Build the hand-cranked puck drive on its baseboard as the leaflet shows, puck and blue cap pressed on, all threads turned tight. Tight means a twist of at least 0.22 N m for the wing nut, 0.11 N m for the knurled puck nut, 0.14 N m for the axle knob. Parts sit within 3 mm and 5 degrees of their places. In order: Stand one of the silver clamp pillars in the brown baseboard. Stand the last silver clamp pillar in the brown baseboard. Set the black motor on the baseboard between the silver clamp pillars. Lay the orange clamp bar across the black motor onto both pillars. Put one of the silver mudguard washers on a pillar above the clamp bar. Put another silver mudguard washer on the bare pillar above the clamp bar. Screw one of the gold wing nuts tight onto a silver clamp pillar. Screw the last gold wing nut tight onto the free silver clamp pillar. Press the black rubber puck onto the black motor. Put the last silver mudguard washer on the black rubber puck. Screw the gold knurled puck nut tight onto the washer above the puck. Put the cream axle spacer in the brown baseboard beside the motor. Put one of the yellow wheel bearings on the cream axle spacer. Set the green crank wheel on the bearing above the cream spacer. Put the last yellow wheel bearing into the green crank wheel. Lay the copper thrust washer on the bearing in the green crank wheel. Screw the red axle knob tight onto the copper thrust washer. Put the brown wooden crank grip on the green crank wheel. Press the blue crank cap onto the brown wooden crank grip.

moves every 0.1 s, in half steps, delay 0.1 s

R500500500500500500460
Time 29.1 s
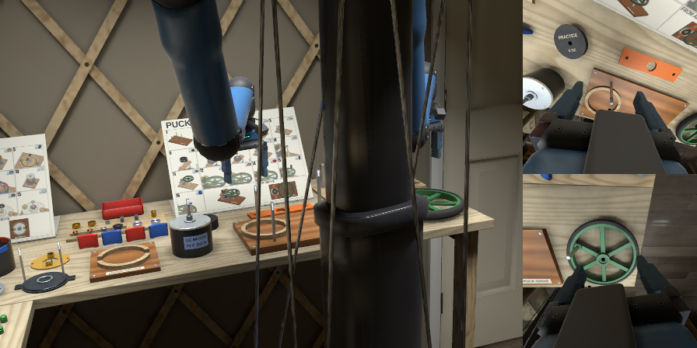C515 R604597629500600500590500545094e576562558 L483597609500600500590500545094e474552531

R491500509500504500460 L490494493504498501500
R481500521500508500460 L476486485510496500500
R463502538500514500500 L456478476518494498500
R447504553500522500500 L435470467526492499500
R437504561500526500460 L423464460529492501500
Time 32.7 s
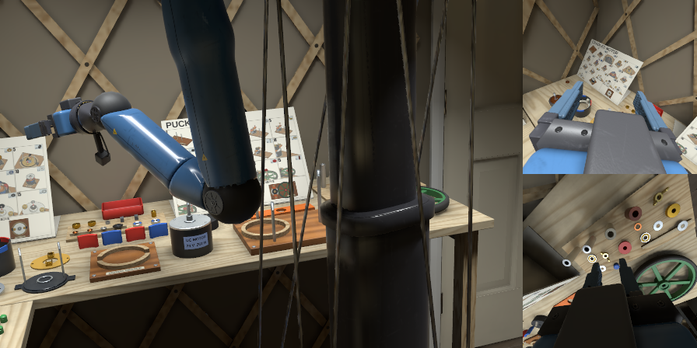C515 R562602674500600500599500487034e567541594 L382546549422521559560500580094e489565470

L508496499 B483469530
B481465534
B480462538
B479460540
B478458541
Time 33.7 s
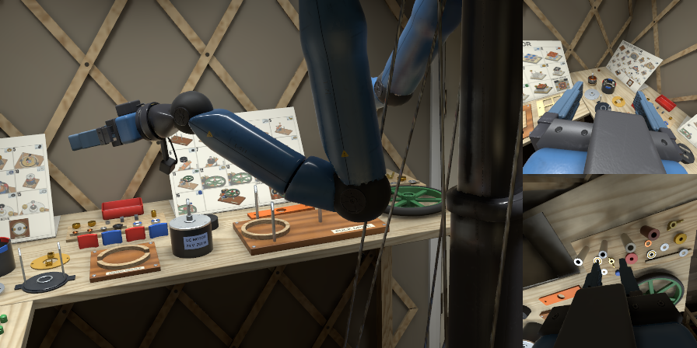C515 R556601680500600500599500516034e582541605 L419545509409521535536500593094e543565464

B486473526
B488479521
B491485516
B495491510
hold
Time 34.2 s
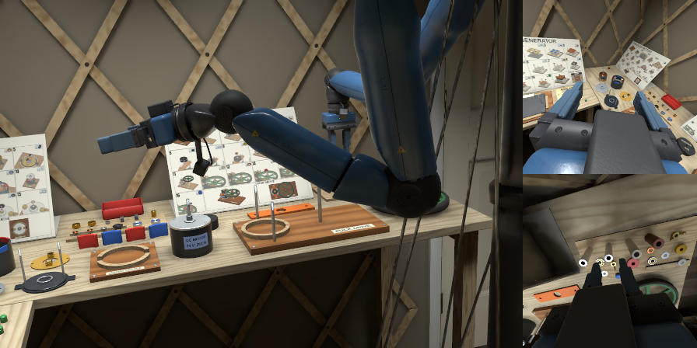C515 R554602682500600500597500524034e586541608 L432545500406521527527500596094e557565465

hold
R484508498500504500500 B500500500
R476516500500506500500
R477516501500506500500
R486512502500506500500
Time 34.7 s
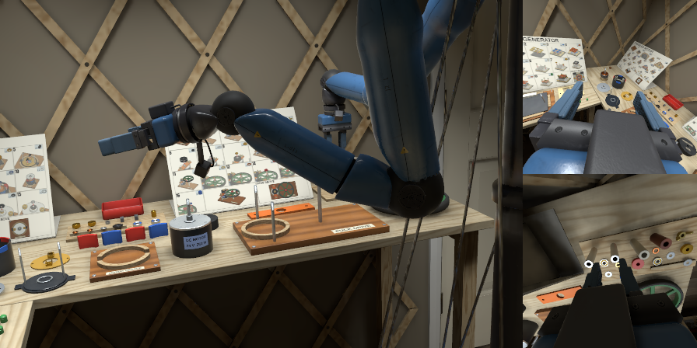C515 R549604681500600500598500521034e583540609 L431545499406521527527500596094e557565465

R492508501
R493504500500502500500
hold
hold
R500500500
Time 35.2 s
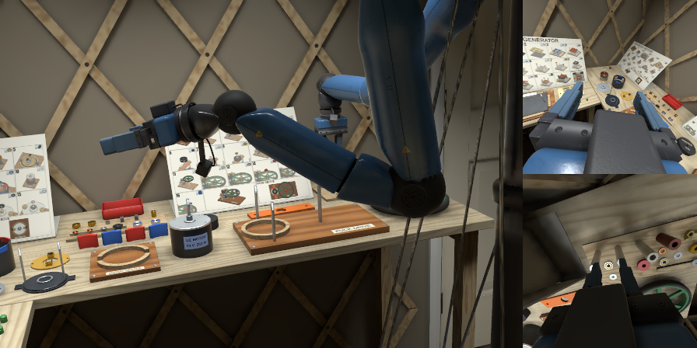C515 R548606682500600500598500519034e582538610 L431545500406521527527500596094e557565465

hold
hold
R498496499500494500500
R494492498500488500500
R491492496500480500500
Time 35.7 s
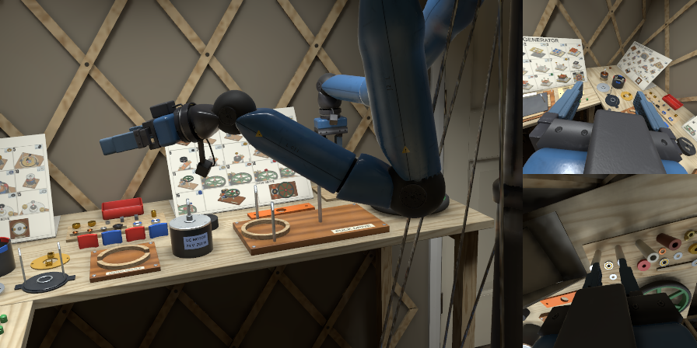C515 R547605682500600500598500522034e582538610 L431545500406521527527500596094e557565465

R486492495500472500500
R486492495500468500500
R486490495500466500500
R486492495500466500500
R485496494500468500500
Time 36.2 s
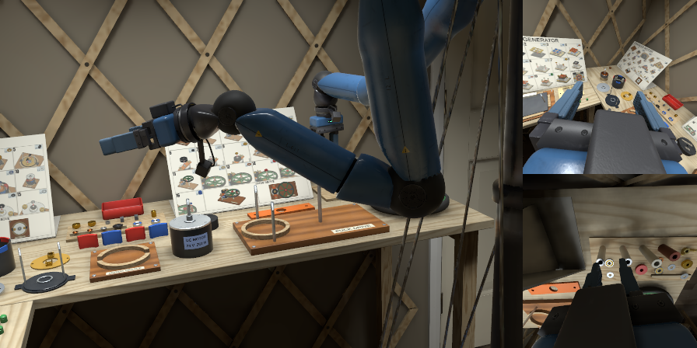C515 R544603680500600500588500548034e580538610 L431545500406521527527500596094e557565465

R485500494500470500500
R486504495500472500500
R492512497500478500500
R497518498500486500500
R500512497
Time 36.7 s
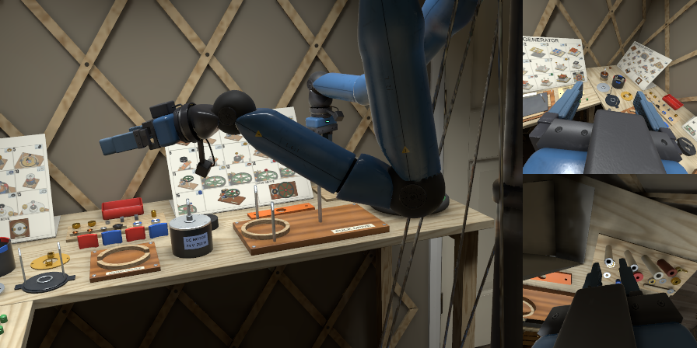C515 R540605679500600500573500569034e579537610 L431545500406521527527500596094e557565465

hold
R500500500
hold
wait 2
R500502500
R498506499
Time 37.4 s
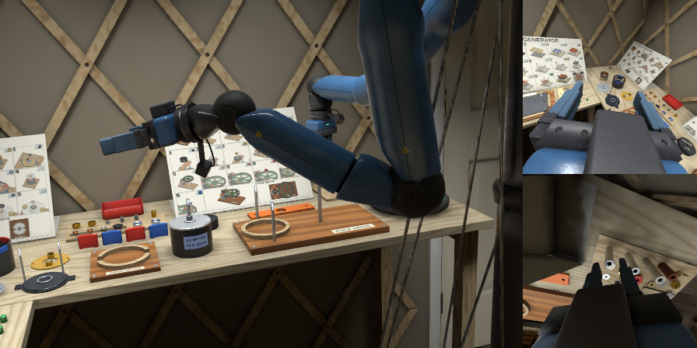C515 R540606679500600500572500569034e578537610 L431545500406521527527500596094e557565465

R498508499
R500506500500500503500
R500506500
R500510500500500500500
R500510500
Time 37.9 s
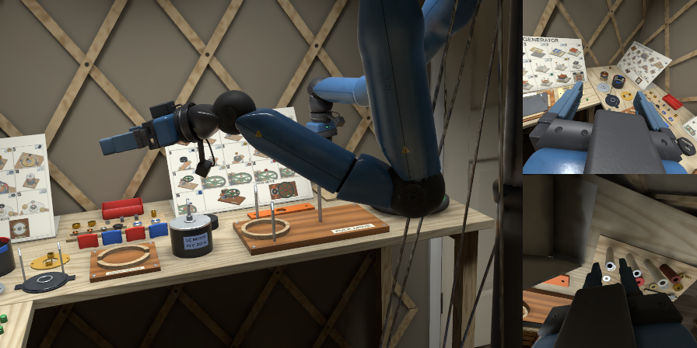C515 R540608679499600500572501569034e578537610 L431545500406521527527500596094e557565465

R500508500
R500508500
R500508500
R500508500
R500508500
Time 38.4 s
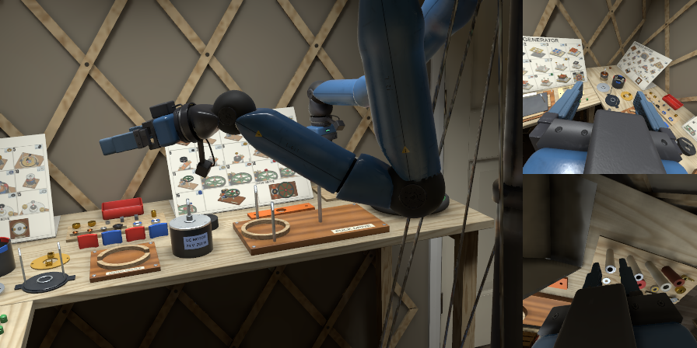C515 R540611679500600500572500569034e578536611 L431545500406521527527500596094e557565465

R500510500
R500510500
R500510500
R500510500
R500508500
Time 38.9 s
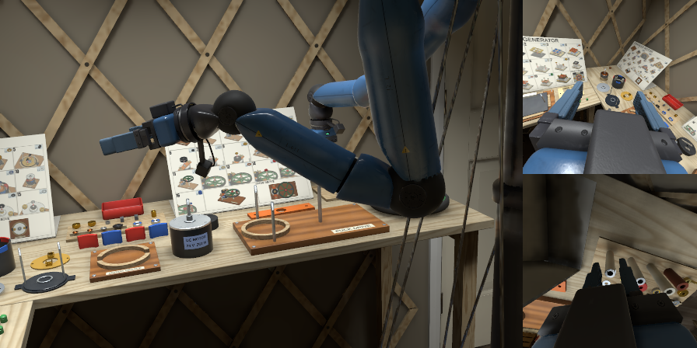C515 R540614679500600500572500569034e578535612 L431545500406521527527500596094e557565465

R501508498
hold
hold
hold
R500500500500500500466
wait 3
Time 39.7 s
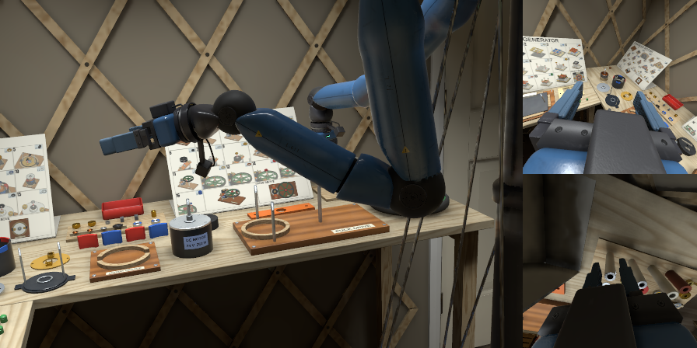C515 R540615679500600500572500569034e577534612 L431545500406521527527500596094e557565465

hold
hold
hold
hold
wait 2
R500478500
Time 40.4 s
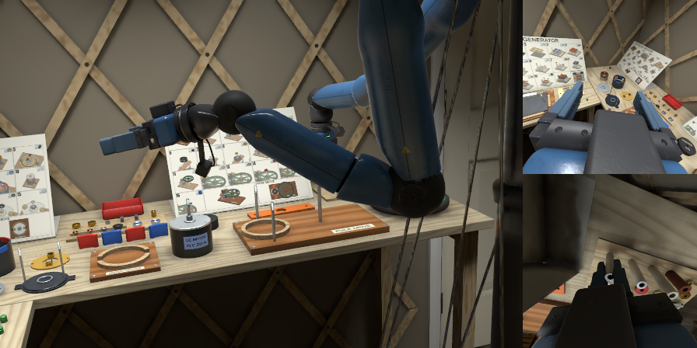C515 R540615679500600500572500569016e577534612 L431545500406521527527500596094e557565465

R501452498
R497428493
R492410487
R481406472500498500500
R470410456
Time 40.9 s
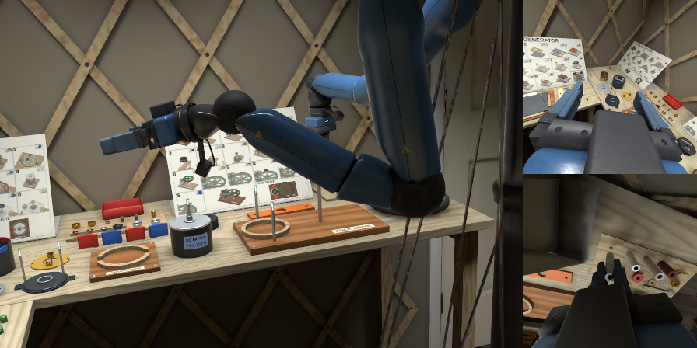C515 R539598677499600501572500569016e579540607 L431545500406521527527500596094e557565465

R460426439498496499500
R452442426498496499500
R446460417500496500500
R443474415500494500500
R442486412499494502500
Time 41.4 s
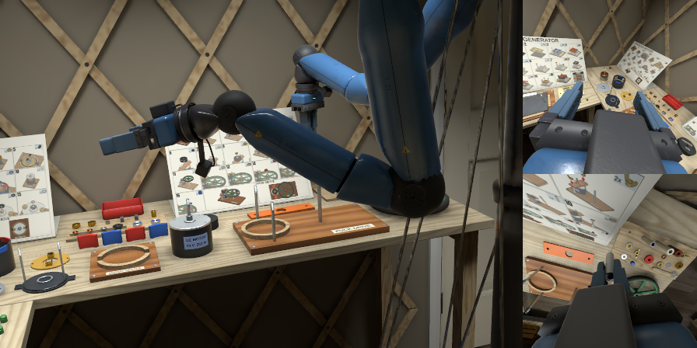C515 R526581659499600501569500572016e574545597 L431545500406521527527500596094e557565465

R440494411500496503500
R440502411499496502500
R440506411500496500500
R440508411500496500500
R440508411499494502500
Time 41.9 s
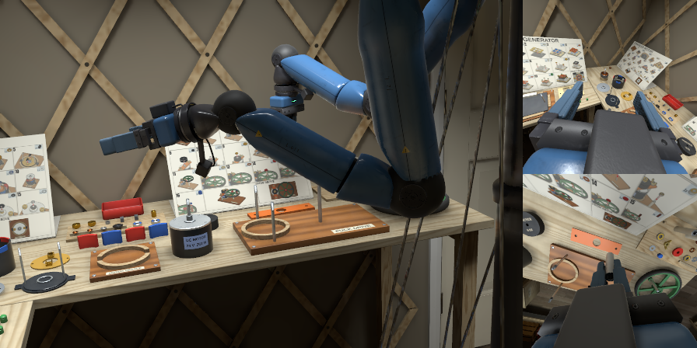C515 R510581634499600502566500575016e568549584 L431545500406521527527500596094e557565465

R440508411497494500500
R442508412498496499500
R444506416498496499500
R450506423498496499500
R462504443
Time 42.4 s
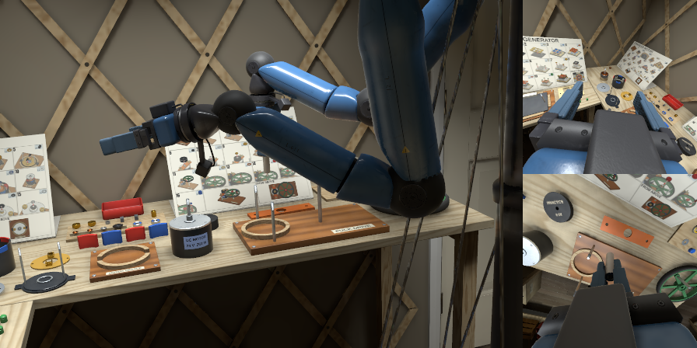C515 R494583611500600501563500578016e561548575 L431545500406521527527500596094e557565465

R475502465500498500500
R487500481
R494500491
hold
hold
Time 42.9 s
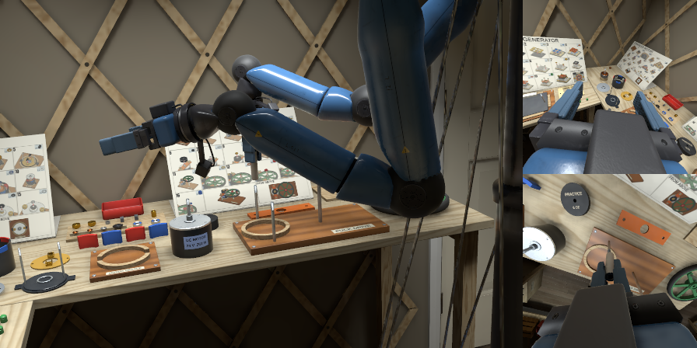C515 R488584603500600500562500579016e559547573 L431545500406521527527500596094e557565465

R501498498
hold
R500500500
R500504500
R500506500
R501508498497498500500
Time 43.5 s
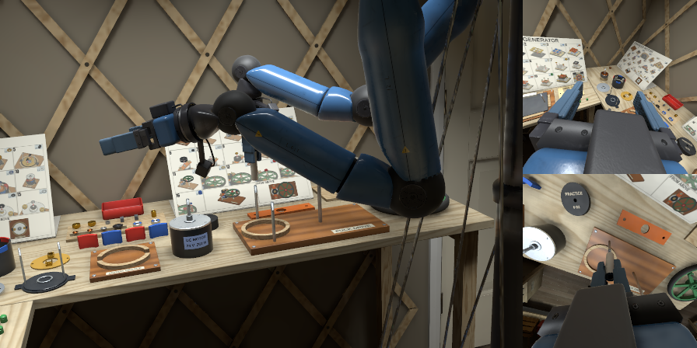C515 R488584603500600500562500579016e560547573 L431545500406521527527500596094e557565465

R500508500
R500510500500500500500
R500510500
R500508500
R500508500
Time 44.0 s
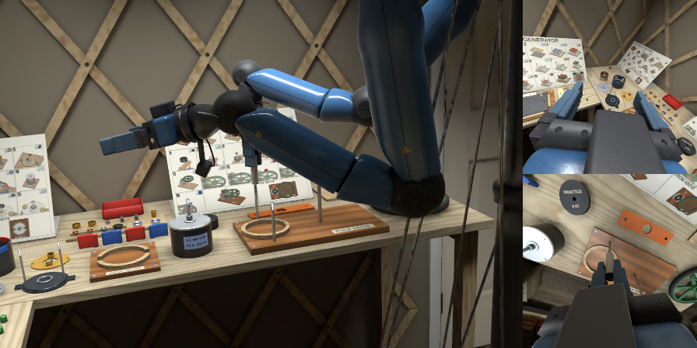C515 R488587603500600500561500579016e560548573 L431545500406521527527500596094e557565465

R500510500
R500510500
hold
hold
hold
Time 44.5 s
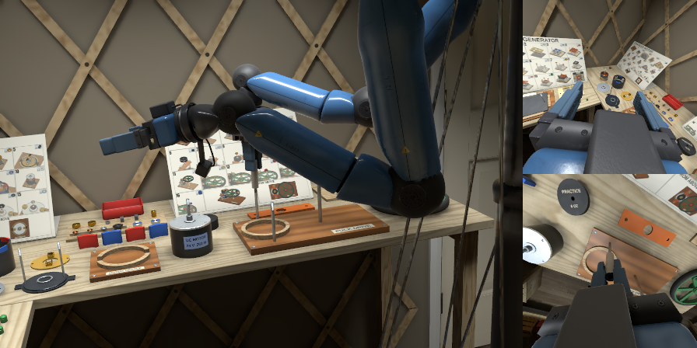C515 R488589603500600500561500579016e560548573 L431545500406521527527500596094e557565465

hold
R501520498
R501542498
R500560500
R500568500
R502568501
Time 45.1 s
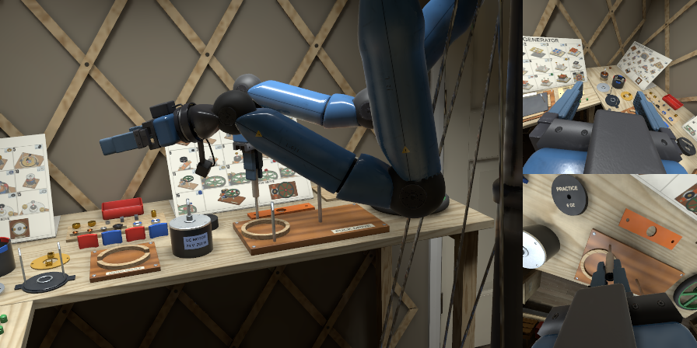C515 R488597603500600500561500579016e561549572 L431545500406521527527500596094e557565465

R502562501
R500546500
R500530500
R500512500
R500502500
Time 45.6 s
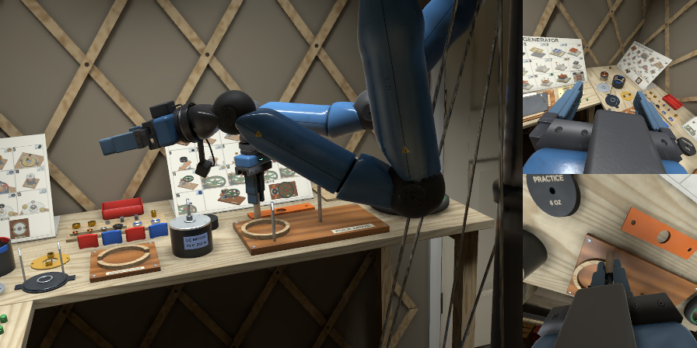C515 R489613603500600500561500579016e562549572 L431545500406521527527500596094e557565465

hold
hold
R501500498500500500514
hold
hold
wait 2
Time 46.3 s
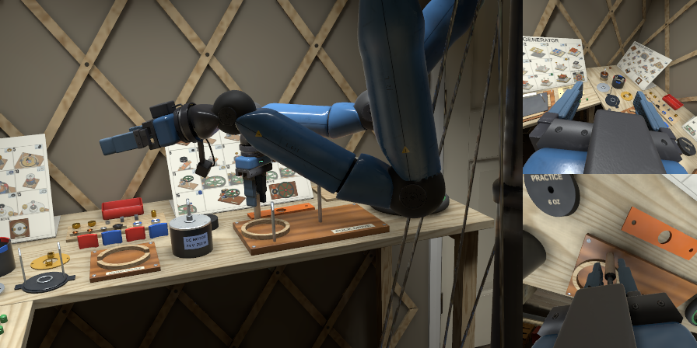C515 R489613603500600500561500579030e562550572 L431545500406521527527500596094e557565465

hold
hold
hold
R500478500500500500504
R500454500
R500430500
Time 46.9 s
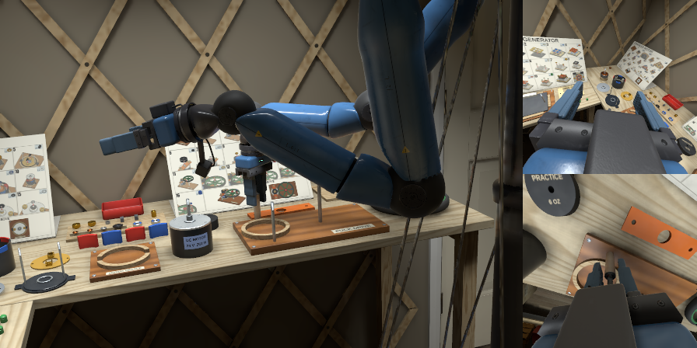C515 R488610603500600500561500579030e562550572 L431545500406521527527500596094e557565465

R503416502
R512418514
R525432530
R546456552
R561476570
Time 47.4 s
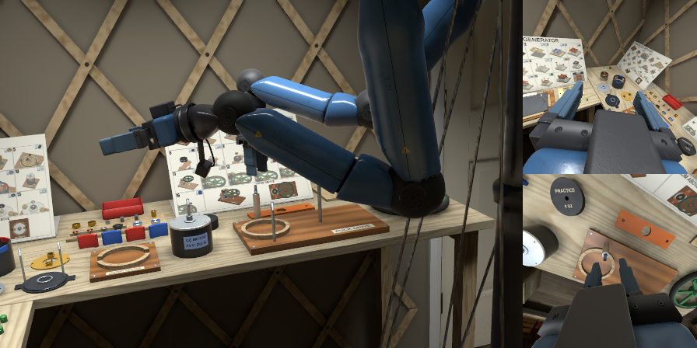C515 R492590607499600500561501579034e564550575 L431545499406521527527500596094e557565465

R568492577
R570502577
R570510577
R568512577
R569516576
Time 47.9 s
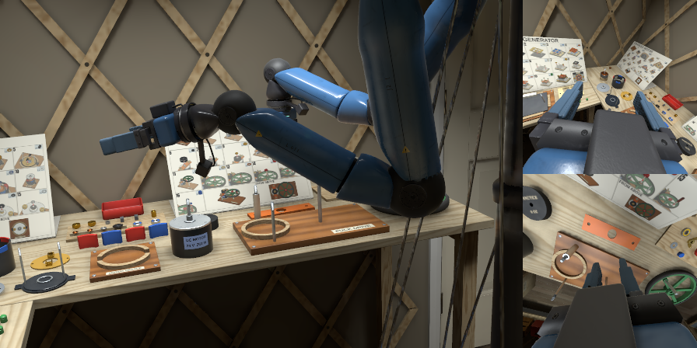C515 R511589629499600499561501579034e573552582 L431545500406521527527500596094e557565465

R569518576
R568520577
R568522577
R567522575
R567522575
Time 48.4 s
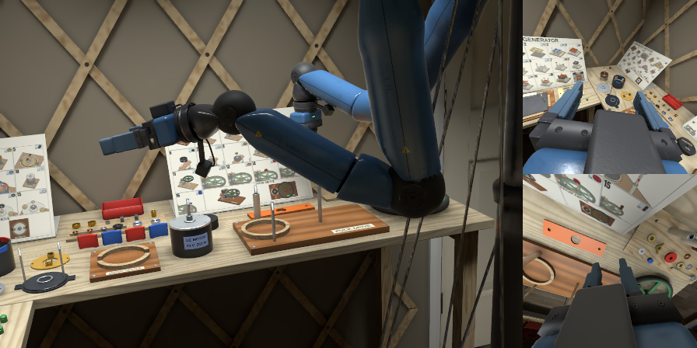C515 R530595650500600499561501579034e581552590 L431545500406521527527500596094e557565465

R566520576
R566520576
R569522576
R567522575
R564520572
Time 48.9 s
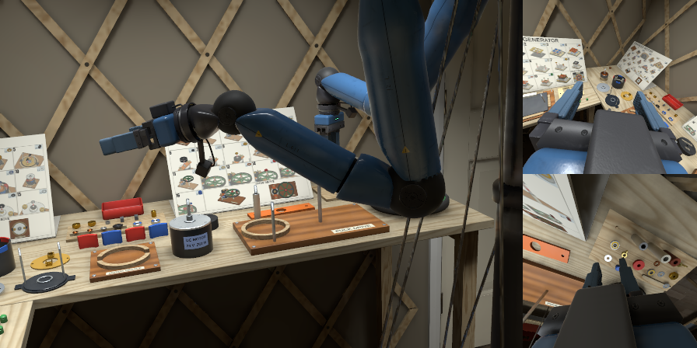C515 R549601671500600499561501579034e586547602 L431545500406521527527500596094e557565465

R559518566
R542514547
R525508527
R514504515
R507502507
